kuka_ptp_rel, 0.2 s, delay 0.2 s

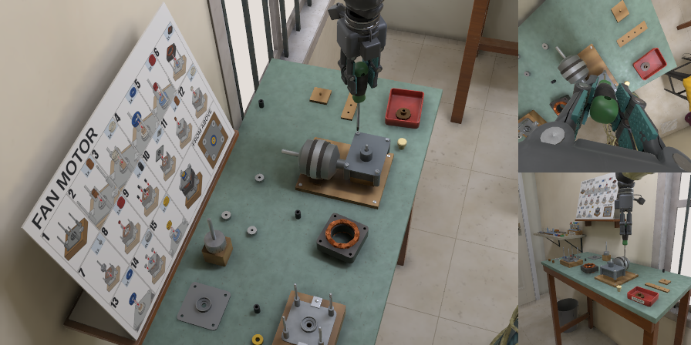R joints 96 48 87 113 -86 -90 -65, 683 -164 254, 2 0 -100, -77 -64 -1, 31. Torso joints 717. Camera 446 786 1278, 27 -53 -80, -93 -34 -9

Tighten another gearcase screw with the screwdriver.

PTP_REL {A1 -0.36, A2 0.12, A3 0.21, A4 -0.26, A5 0.41, A6 0.43, A7 -19.82}
GRIP(20.0)
